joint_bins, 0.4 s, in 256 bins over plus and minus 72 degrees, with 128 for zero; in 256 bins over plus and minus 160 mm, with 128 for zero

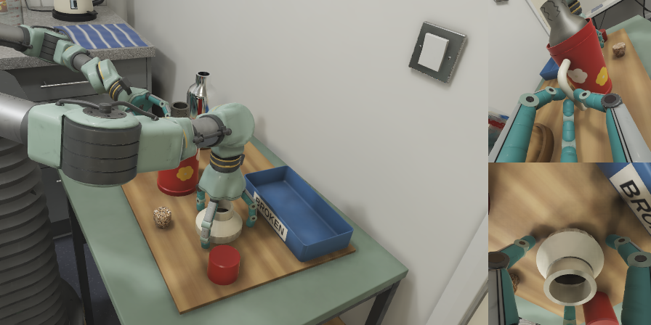R joints 98 64 -111 89 -113 91 -98, 486 -454 23, 0 0 -100, 8 -100 0, 118, tips 0 -66 146, 60 34 147, -57 33 147. L joints 66 20 -85 105 42 -25 129, 498 -174 107, 30 -91 -28, -95 -31 0, 11, tips 0 15 146, 14 -7 145, -7 -6 144. Torso joints 309. Base. Camera 83 -1006 622, 53 65 -54, 81 -57 11

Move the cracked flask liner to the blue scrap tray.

138 129 128 129 127 139 123 209 128 128 128 128 128 128 128 128 128 128 128 128 128 128 128 128 0 129 136 134 133 122 132 122 122 133 128 128 128 128
